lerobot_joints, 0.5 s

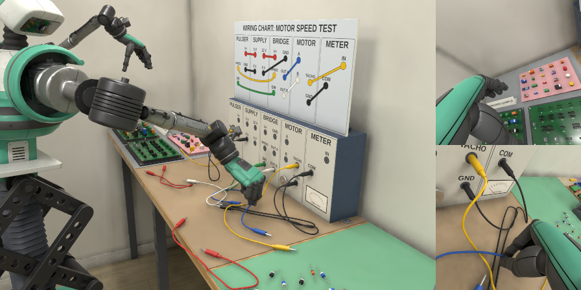R joints 95 94 -112 105 43 -67 109, 409 -570 39, 10 2 -99, 22 -98 0, 0, tips 16 42 125, 17 51 126, 7 45 63, -10 43 56, -22 42 51. L joints 98 41 -62 108 66 -100 59, 512 113 353, 0 0 -100, -100 0 0, 96, tips 15 12 123, 21 -106 124, 4 -106 125, -13 -107 122, -28 -104 102. Torso joints 254. Base. Camera -320 -1164 510, 67 67 -31, 70 -71 -1
{"right_j1.pos": 94.5, "right_j2.pos": 93.8, "right_j3.pos": -111.7, "right_j4.pos": 105.5, "right_j5.pos": 42.6, "right_j6.pos": -67.4, "right_j7.pos": 108.6, "right_grip.pos": 0, "right_thumb_x.pos": 15.8, "right_thumb_y.pos": 42.3, "right_thumb_z.pos": 124.9, "right_index_x.pos": 16.8, "right_index_y.pos": 51.4, "right_index_z.pos": 125.6, "right_middle_x.pos": 6.7, "right_middle_y.pos": 45.1, "right_middle_z.pos": 62.7, "right_ring_x.pos": -10.1, "right_ring_y.pos": 42.6, "right_ring_z.pos": 55.8, "right_little_x.pos": -21.9, "right_little_y.pos": 41.8, "right_little_z.pos": 50.9, "left_j1.pos": 98.4, "left_j2.pos": 40.6, "left_j3.pos": -62.3, "left_j4.pos": 107.8, "left_j5.pos": 65.9, "left_j6.pos": -100.1, "left_j7.pos": 58.6, "left_grip.pos": 100, "left_thumb_x.pos": 15.1, "left_thumb_y.pos": 12.0, "left_thumb_z.pos": 123.1, "left_index_x.pos": 21.1, "left_index_y.pos": -105.7, "left_index_z.pos": 124.2, "left_middle_x.pos": 4.0, "left_middle_y.pos": -106.2, "left_middle_z.pos": 125.3, "left_ring_x.pos": -12.5, "left_ring_y.pos": -106.9, "left_ring_z.pos": 121.6, "left_little_x.pos": -28.1, "left_little_y.pos": -104.4, "left_little_z.pos": 102.2, "t1.pos": 253.8, "forward.pos": 0.0, "left.pos": 0.0, "turn_left.pos": 0.0}

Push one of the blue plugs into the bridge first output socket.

{"right_j1.pos": 93.5, "right_j2.pos": 92.8, "right_j3.pos": -112.5, "right_j4.pos": 104.3, "right_j5.pos": 41.8, "right_j6.pos": -66.1, "right_j7.pos": 110.1, "right_grip.pos": 0, "right_thumb_x.pos": 17.6, "right_thumb_y.pos": 63.8, "right_thumb_z.pos": 115.9, "right_index_x.pos": 20.4, "right_index_y.pos": 30.7, "right_index_z.pos": 116.8, "right_middle_x.pos": 6.7, "right_middle_y.pos": 45.1, "right_middle_z.pos": 62.6, "right_ring_x.pos": -10.7, "right_ring_y.pos": 42.2, "right_ring_z.pos": 56.5, "right_little_x.pos": -21.5, "right_little_y.pos": 41.8, "right_little_z.pos": 50.9, "left_j1.pos": 98.4, "left_j2.pos": 40.6, "left_j3.pos": -62.3, "left_j4.pos": 107.7, "left_j5.pos": 65.9, "left_j6.pos": -100.1, "left_j7.pos": 58.5, "left_grip.pos": 100, "left_thumb_x.pos": 15.1, "left_thumb_y.pos": 12.0, "left_thumb_z.pos": 123.1, "left_index_x.pos": 21.1, "left_index_y.pos": -105.7, "left_index_z.pos": 124.2, "left_middle_x.pos": 4.0, "left_middle_y.pos": -106.2, "left_middle_z.pos": 125.3, "left_ring_x.pos": -12.5, "left_ring_y.pos": -106.9, "left_ring_z.pos": 121.6, "left_little_x.pos": -28.1, "left_little_y.pos": -104.4, "left_little_z.pos": 102.2, "t1.pos": 253.8, "forward.pos": 0.1, "left.pos": 0.0, "turn_left.pos": 0.0}
